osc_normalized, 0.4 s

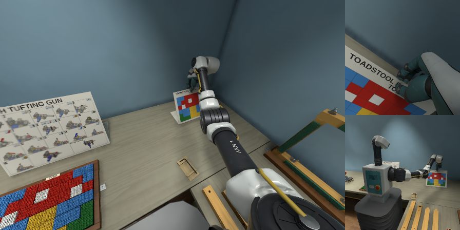R 682 -466 194, 0 0 -100, 100 2 0, 0, tips 16 39 123, 24 53 125, 6 54 125, -10 40 63, -21 39 57. Base. Head -26 38. Camera 125 -42 600, 64 -34 -69, -43 -90 5

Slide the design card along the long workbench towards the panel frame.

[-0.018, 0.142, -0.002, 0.002, 0.006, -0.101, 1.00, 0.000, 0.000, 0.000, 0.003, -0.007, -0.001, 0.000, 0.000, 0.000, 0.001, -0.001, -0.026, 0.000, 0.001, -0.017, 0.000, 0.000, 0.000, 0.000, 0.000]
